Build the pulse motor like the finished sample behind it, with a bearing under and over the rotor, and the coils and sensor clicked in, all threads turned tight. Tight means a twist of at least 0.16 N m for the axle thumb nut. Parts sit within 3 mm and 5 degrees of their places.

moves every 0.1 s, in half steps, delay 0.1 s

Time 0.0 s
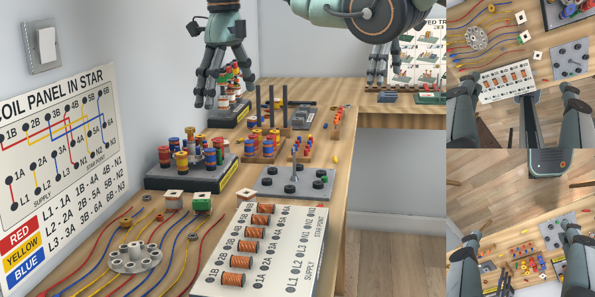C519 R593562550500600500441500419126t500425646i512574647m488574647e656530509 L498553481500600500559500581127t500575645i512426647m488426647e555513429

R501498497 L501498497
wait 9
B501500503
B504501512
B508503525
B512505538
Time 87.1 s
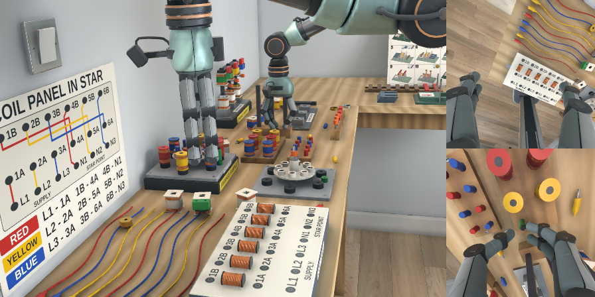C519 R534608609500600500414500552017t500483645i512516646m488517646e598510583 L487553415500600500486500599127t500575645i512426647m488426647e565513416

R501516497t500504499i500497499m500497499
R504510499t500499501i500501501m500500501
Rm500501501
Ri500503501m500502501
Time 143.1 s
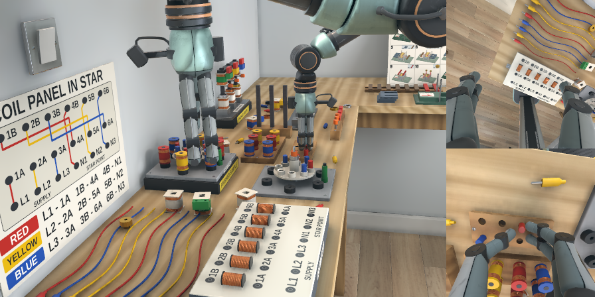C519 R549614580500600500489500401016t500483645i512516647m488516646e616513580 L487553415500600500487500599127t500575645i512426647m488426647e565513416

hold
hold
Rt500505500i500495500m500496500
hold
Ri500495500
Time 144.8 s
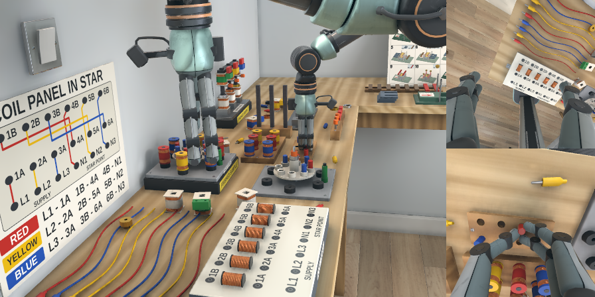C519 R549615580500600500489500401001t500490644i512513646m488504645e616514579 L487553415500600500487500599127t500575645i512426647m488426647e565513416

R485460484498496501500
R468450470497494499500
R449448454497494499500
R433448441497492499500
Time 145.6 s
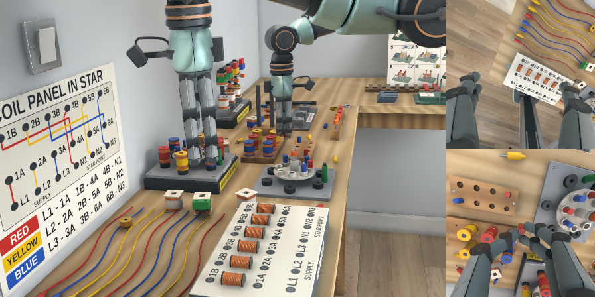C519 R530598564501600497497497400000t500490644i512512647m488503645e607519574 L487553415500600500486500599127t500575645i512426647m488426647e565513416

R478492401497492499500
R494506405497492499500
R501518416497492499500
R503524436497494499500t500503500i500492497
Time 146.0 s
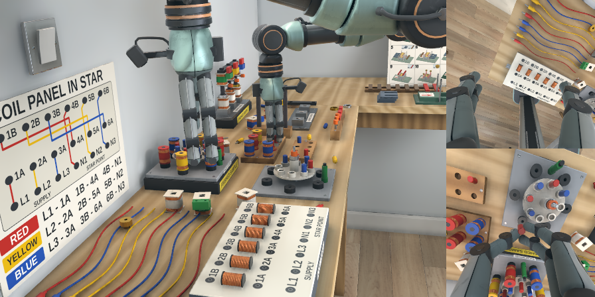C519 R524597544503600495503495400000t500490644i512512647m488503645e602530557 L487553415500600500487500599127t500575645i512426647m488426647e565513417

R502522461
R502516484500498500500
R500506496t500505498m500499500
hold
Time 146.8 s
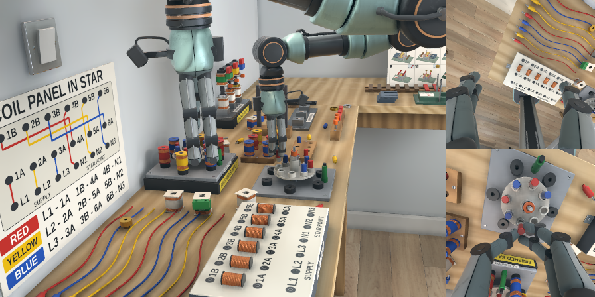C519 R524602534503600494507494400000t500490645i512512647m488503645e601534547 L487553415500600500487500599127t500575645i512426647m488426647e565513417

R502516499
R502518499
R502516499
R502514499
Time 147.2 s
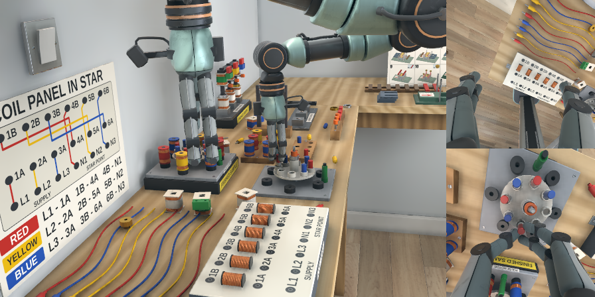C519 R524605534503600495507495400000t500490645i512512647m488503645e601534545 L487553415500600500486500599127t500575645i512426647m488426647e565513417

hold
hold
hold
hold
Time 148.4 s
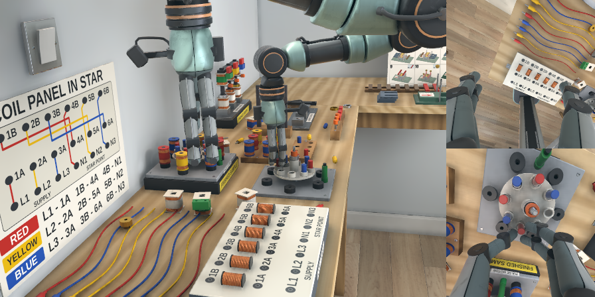C519 R524607534503600495507495400009t500485645i512516647m488507645e601534545 L487553415500600500487500599127t500575645i512426647m488426647e565513417

hold
hold
R502492499
R502484499
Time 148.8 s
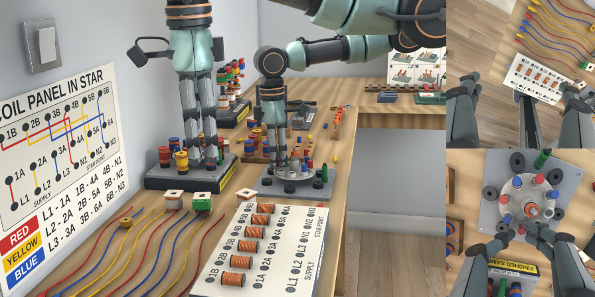C519 R524607534503600495507495400016t500483645i512517647m488515646e601534545 L487553415500600500487500599127t500575645i512426647m488426647e565513417

R504474505
R509464518
R516462541
R524472566503500501500
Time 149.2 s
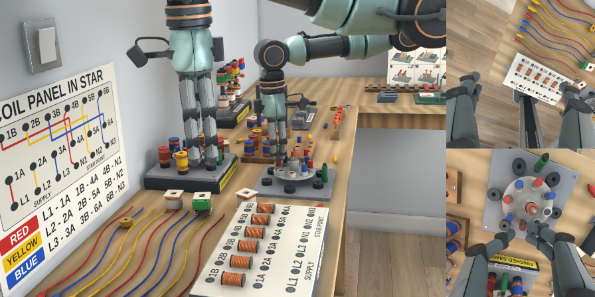C519 R525602536503600496507495400016t500483645i512517647m488515646e602533548 L487553414500600500487500599127t500575645i512426647m488426647e565513417

R531484589
R535492598501500502500
R536496602501500502500
R537498604503500501500
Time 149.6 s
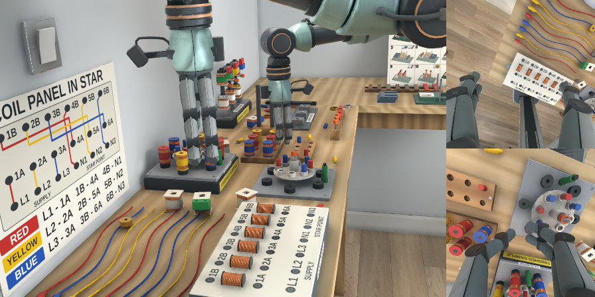C519 R530599553502600497507497400016t500483645i512517647m488515646e607525566 L487553415500600500487500599127t500575645i512426647m488426647e565513417

R536500602503500501500
R538500601
R537506597501500502500
R534516596503500501500
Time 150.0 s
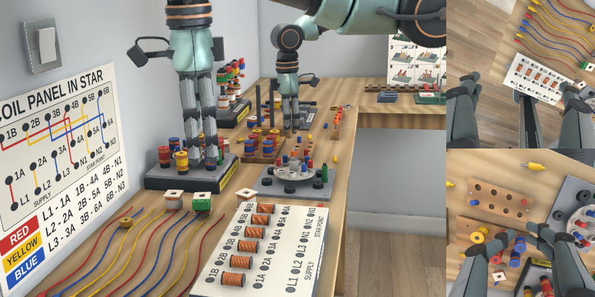C519 R538599576501600498507498400016t500483645i512517647m488515646e610509584 L487553415500600500486500599127t500575645i512426647m488426647e565513416

R533528592503500501500
R528538575503500503500
R522538556
R514528529
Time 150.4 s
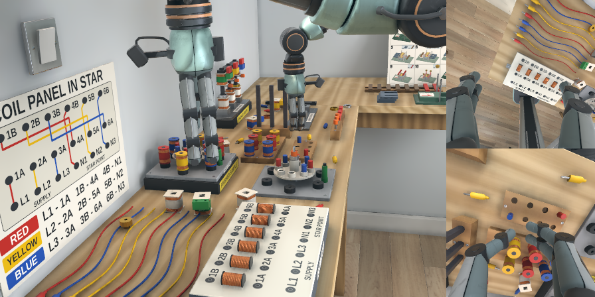C519 R544605595500600499507499400016t500483645i512517647m488515646e611503589 L487553415500600500487500599127t500575645i512426647m488426647e565513416

R507516512
R503506501
hold
hold
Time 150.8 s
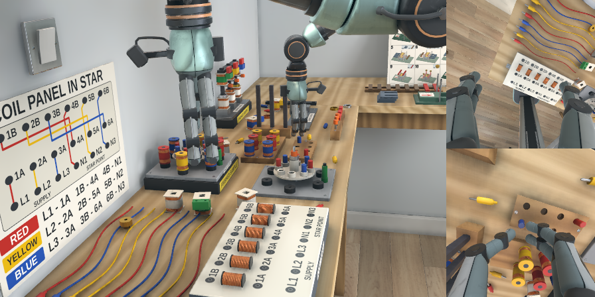C519 R545610599500600500507500400016t500483645i512517647m488515646e610506587 L487553415500600500487500599127t500575645i512426647m488426647e565513416

hold
R504504499
R504510499
R502516499
R501518497
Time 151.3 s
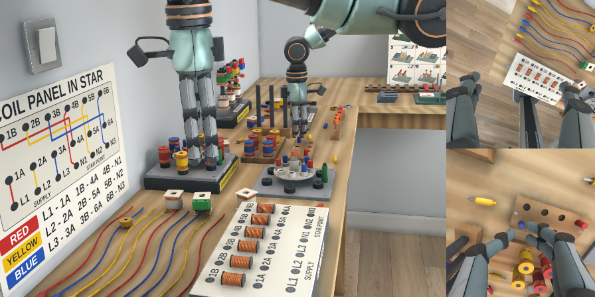C519 R546611599500600500507500400016t500483645i512517647m488515646e610507586 L487553415500600500486500599127t500575645i512426647m488426647e565513416

R501514497
R501510497
R502504499
hold
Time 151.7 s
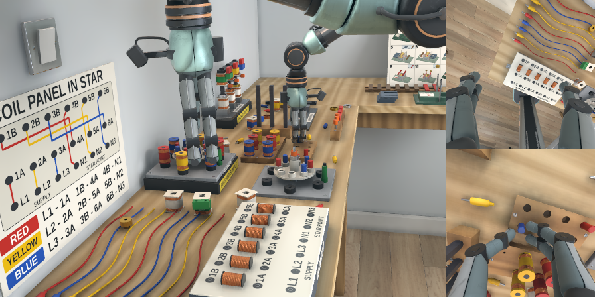C519 R545615599500600500507500400016t500483645i512517647m488515646e609510583 L487553415500600500487500599127t500575645i512426647m488426647e565513416

hold
Rt500504500i500495499m500497500
Rt500505500i500494499m500496500
Rt500505500i500494500
Rt500505500i500495500m500496500
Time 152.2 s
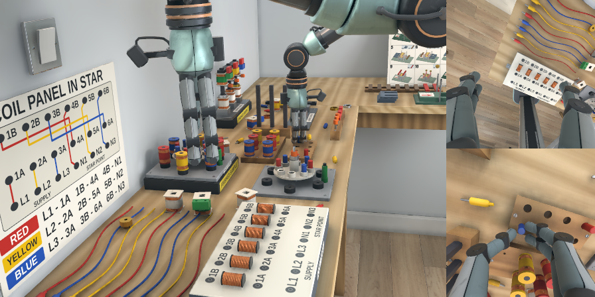C519 R545615599500600500507500400011t500486645i512514646m488514646e609511583 L487553415500600500487500599127t500575645i512426647m488426647e565513416

Rt500505500i500501500m500496500
Rt500499500i500501500m500496501
Rm500496500
Rm500495500
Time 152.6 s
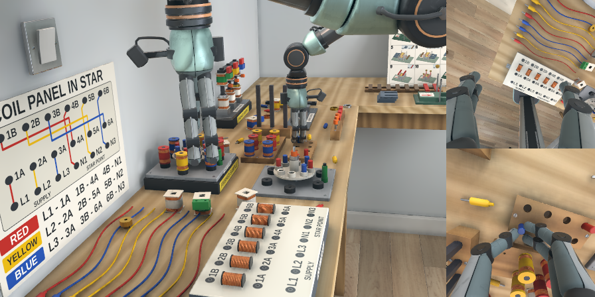C519 R545615599500600500507500400005t500489646i512514647m488509647e609511583 L487553415500600500487500599127t500575645i512426647m488426647e565513416

Rt500504499i500497499m500499499
Rt500508498i500494498m500498499
Rt500509497m500498498
Ri500493498
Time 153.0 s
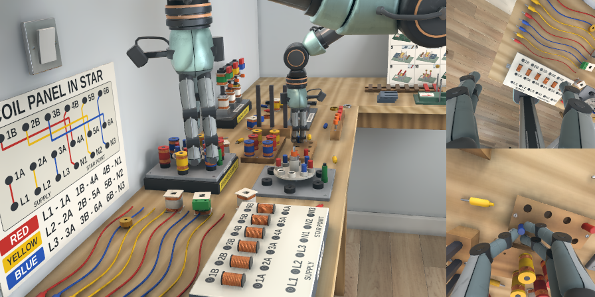C519 R545615600500600500507500400003t500490645i512513647m488506646e609511583 L487553415500600500487500599127t500575645i512426647m488426647e565513416

Rt500505498i500492497m500498499
R504490499
R501482497500498500500
R496470489500494500500
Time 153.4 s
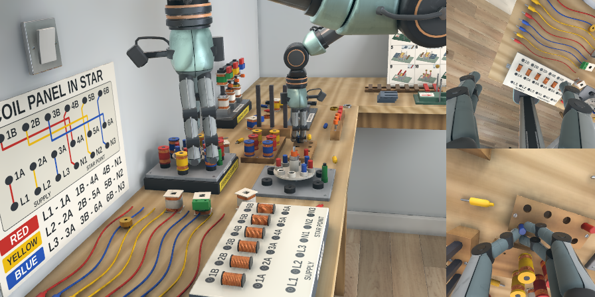C519 R546614599500600500507500400000t500491645i512513647m488504645e609510583 L487553415500600500487500599127t500575645i512426647m488426647e565513416

R489460477500490500500
R479452459499484498500
R470450441497480499500
R461452429497480499500
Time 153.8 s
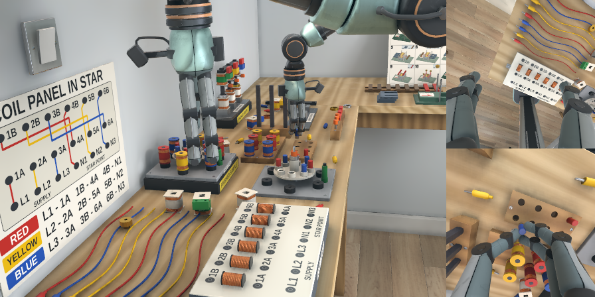C519 R543607595500600500514500401000t500491645i512513647m488504645e610506587 L487553415500600500487500599127t500575645i512426647m488426647e565513416

R456454423499478498500
R456462416499478498500
R460472415497478499500
R460482410497478499500
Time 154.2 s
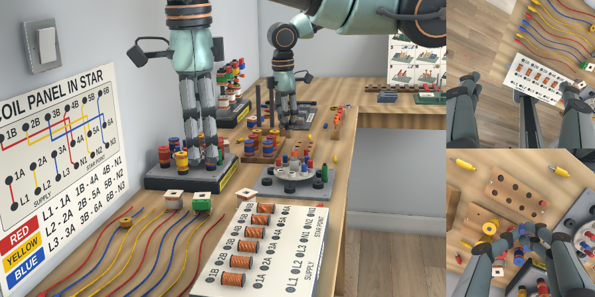C519 R534598579502600499530498405000t500491645i512513647m488504645e607510583 L487553415500600500486500599127t500575645i512426647m488426647e565513416

R460488406497478499500
R468494403499480498500
R475496405499480498500
R487498402499478498500
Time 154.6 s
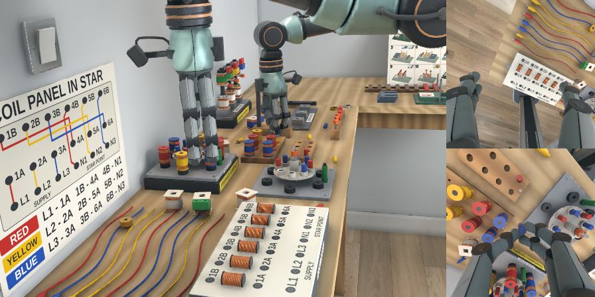C519 R525596559503600498545497411000t500491645i512513647m488504645e602523569 L487553415500600500487500599127t500575645i512426647m488426647e565513416

R497498400499478498500
R506502401499478498500
R510506408499478498500
R511512425500480500500
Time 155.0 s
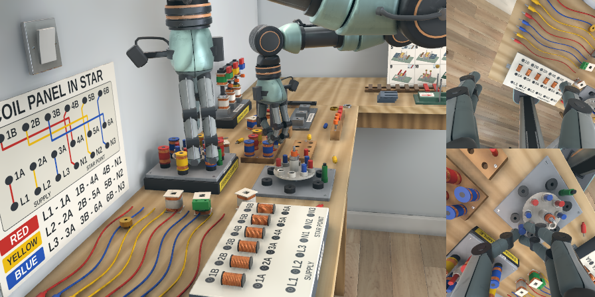C519 R524596539505600498558495419000t500491645i512513647m488504645e600532551 L487553415500600500487500599127t500575645i512426647m488426647e565513417

R508520445500484500500
R505524470499488498500
R503520486497492499500
R503512497
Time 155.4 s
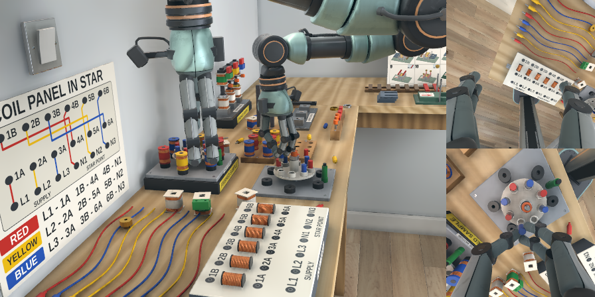C519 R525600526506600498568495427000t500491645i512513647m488504645e600536538 L487553414500600500487500599127t500575645i512426647m488426647e565513417

hold
hold
hold
R502502499
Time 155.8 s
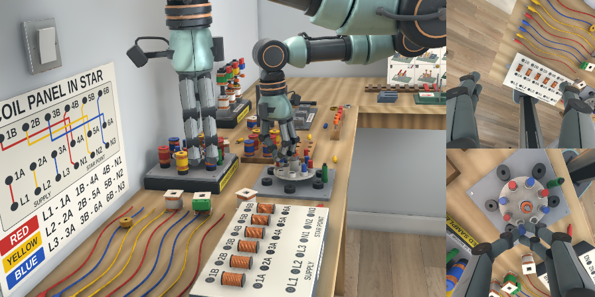C519 R525602526506600497569494428000t500491645i512513647m488504645e600536537 L487553415500600500487500599127t500575645i512426647m488426647e565513417

R501508502499498498500
R501516502
R500518500500500500500
R500518500
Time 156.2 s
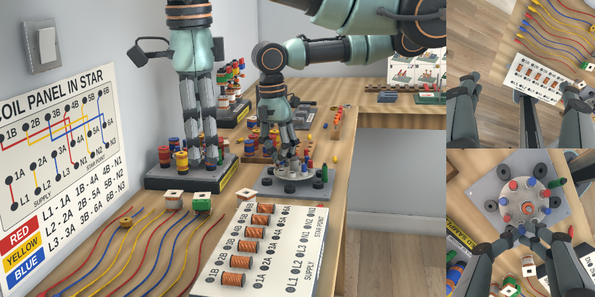C519 R525604526507600497570493429000t500491645i512513647m488504645e600536537 L487553415500600500486500599127t500575645i512426647m488426647e565513417

R502512499
R504506499
R502502499
hold
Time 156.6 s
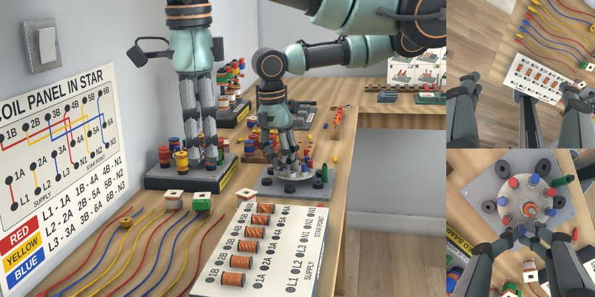C519 R525607526507600497569493428000t500491645i512513647m488504645e599536537 L487553415500600500486500599127t500575645i512426647m488426647e565513417

hold
hold
Rt500503499i500493497
Rt500501500i500498499
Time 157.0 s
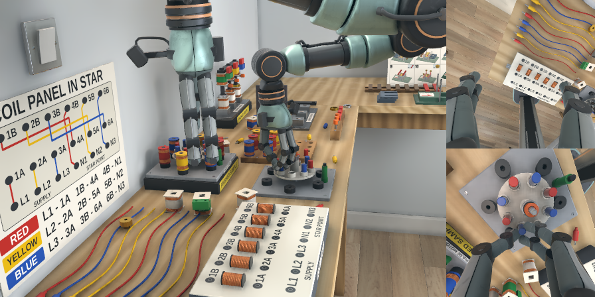C519 R525607526507600497569493428000t500491645i512513647m488504645e599536537 L487553415500600500487500599127t500575645i512426647m488426647e565513417

R502496499t500499500i500501500m500501500
Rt500498500i500502500m500503500
Rt500497500i500503500m500504500
Rt500496500i500504500m500505501
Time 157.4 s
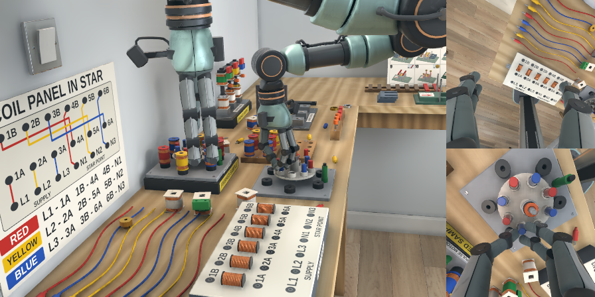C519 R525607526507600497569493428004t500489645i512515647m488505645e599536537 L487553415500600500487500599127t500575645i512426647m488426647e565513417

Rt500495500m500508501
Rt500496500i500500499m500508501
Rt500497500m500506501
Rm500504501
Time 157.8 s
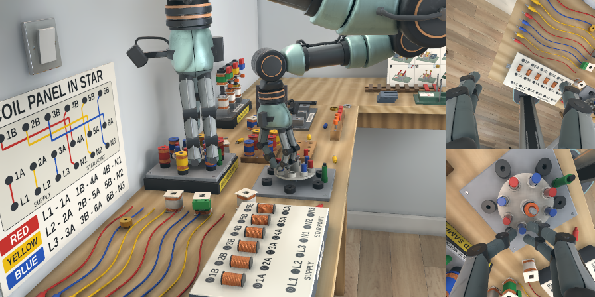C519 R525607526507600497569493428014t500484645i512517647m488513646e599536537 L487553415500600500487500599127t500575645i512426647m488426647e565513417

Ri500499500
R504490499
R503480501500504500500
R502470510501510502500
R501462523501514502500
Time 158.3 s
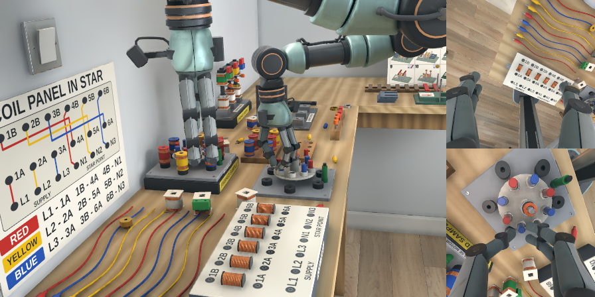C519 R525605527507600497569493428016t500483645i512516646m488515646e599536537 L487553415500600500487500599127t500575645i512426647m488426647e565513417

R498464548501520502500
R498474572501526504500
R508486590501528504500
R521494597501528504500
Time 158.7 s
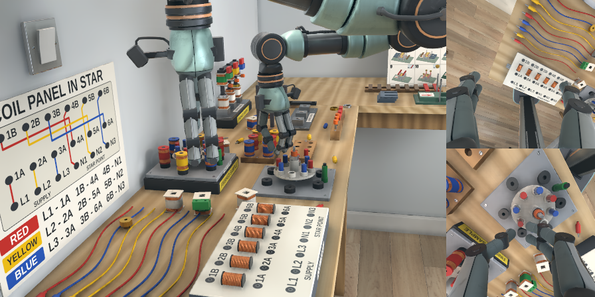C519 R524599536505600497557495418016t500483645i512516646m488515646e600533548 L487553414500600500487500599127t500575645i512426647m488426647e565513417

R541502591503528503500
R556506585503528503500
R566516575501528504500
R569526569503528501500
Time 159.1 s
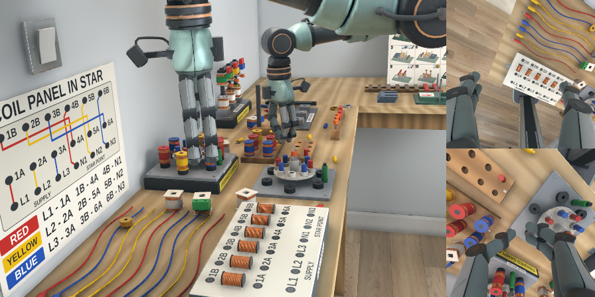C519 R531599556502600498539498408016t500483645i512516646m488515646e608524568 L487553415500600500487500599127t500575645i512426647m488426647e565513417

R564534558503526501500
R550536545503524503500
R532530526501518502500
R518522512501510502500
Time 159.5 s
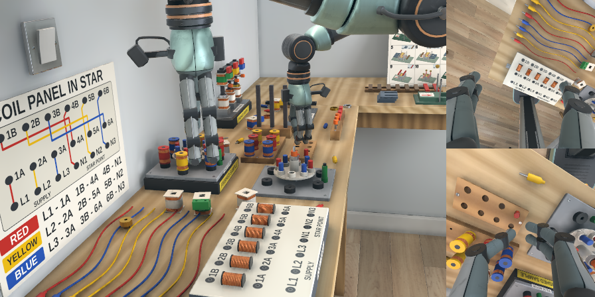C519 R544606569500600500521500402016t500483645i512516646m488515646e616515578 L487553415500600500487500599127t500575645i512426647m488426647e565513416

R508510503
R506502500502502499500
hold
hold
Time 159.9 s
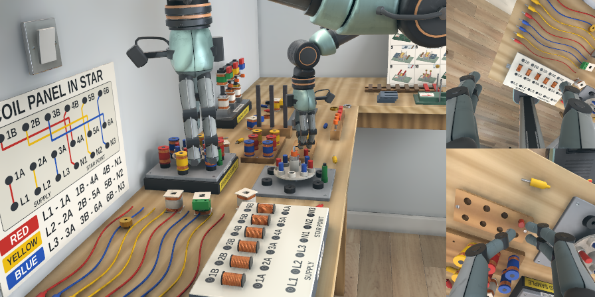C519 R546609571499600500516500401016t500483645i512516646m488515646e617515578 L487553415500600500486500599127t500575645i512426647m488426647e565512416

R501504497
R501510497
R501516497
R501518497
